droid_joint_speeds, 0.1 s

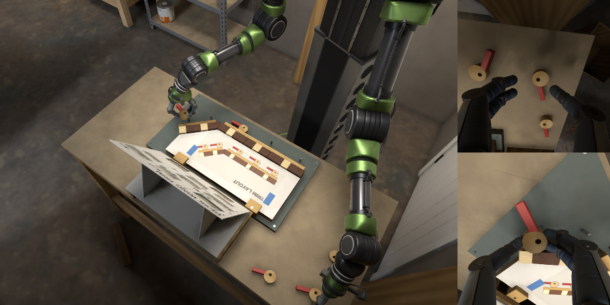R joints 0 -4 94 -14 -51 -158, 504 -238 85, 0 0 -100, -96 29 0, 31, tips 0 -24 144, 12 23 146, -12 24 146. L joints 43 19 64 20 -48 147, 511 585 81, 0 0 -100, 95 32 0, 51, tips 0 34 145, 12 -34 147, -12 -34 146. Torso joints 823. Base. Camera 829 542 1094, -31 -43 -85, -81 59 -1

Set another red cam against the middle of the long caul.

[0.00, -0.01, 0.01, 0.00, 0.00, 0.00, 0.87, 0.000, 0.000, 0.000, 0.000, 0.000, 0.000, 0.000, 0.000, 0.000, 0.00, -0.01, 0.01, 0.00, -0.01, 0.00, 0.59, 0.000, 0.000, 0.000, 0.000, 0.000, 0.000, 0.000, 0.000, 0.000, 0.000, -0.003, 0.068, -0.10]
